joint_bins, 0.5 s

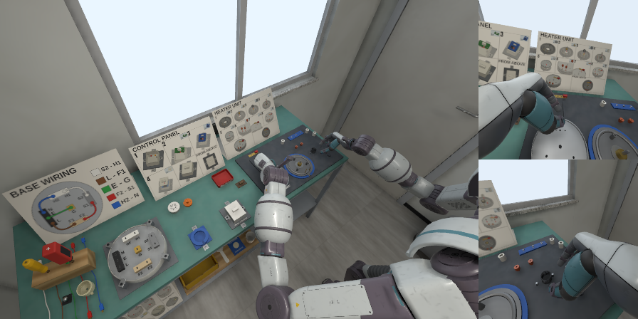R joints 15 29 -13 118 5 -71 82, 657 -263 65, 40 38 -83, 70 -72 0, 29, tips 22 24 153, 22 91 155, 9 54 93. L joints 39 42 -37 110 36 -53 73, 710 122 129, 16 -62 -76, -97 -24 0, 2, tips 21 -42 153, 24 -74 155, 9 -54 92. Torso joints 553. Base. Camera 242 690 1034, 49 -39 -78, -58 -81 3

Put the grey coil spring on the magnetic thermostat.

134 119 118 110 118 138 130 61 128 128 128 128 128 128 128 128 128 127 128 128 128 128 128 128 3 128 128 128 128 128 128 128 128 128 129 128 128 128
